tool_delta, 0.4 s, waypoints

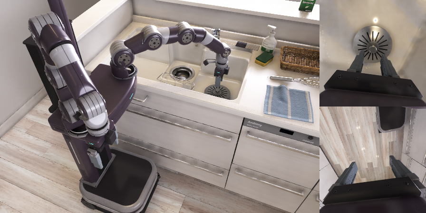R -209 730 522, 0 100 0, 38 0 93, 94. L 314 1026 1225, 1 100 1, 41 -1 91, 48. Base. Camera 1781, -3 71 71, 100 4 0

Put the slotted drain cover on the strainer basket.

R500500500 L499501566 B500500500
